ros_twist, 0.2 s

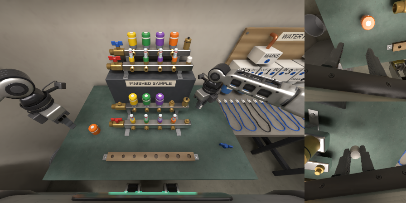R 458 -262 889, 1 -1 -100, 42 -91 1, 22. L 318 352 953, 0 0 -100, -42 -91 0, 51. Base. Head 0 50. Camera 117 0 1331, 64 0 -77, 0 -100 0

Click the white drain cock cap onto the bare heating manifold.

right_twist: {linear: {x: -0.176, y: 0.176, z: 0.055}, angular: {x: 0.00, y: 0.00, z: 0.00}}
right_gripper: {position: 0.000}
left_twist: {linear: {x: 0.000, y: 0.000, z: 0.000}, angular: {x: 0.00, y: 0.00, z: 0.00}}
left_gripper: {position: 0.051}
cmd_vel: {linear: {x: 0.000, y: 0.000}, angular: {z: 0.00}}
head: {pan: 0.00, tilt: 0.00}
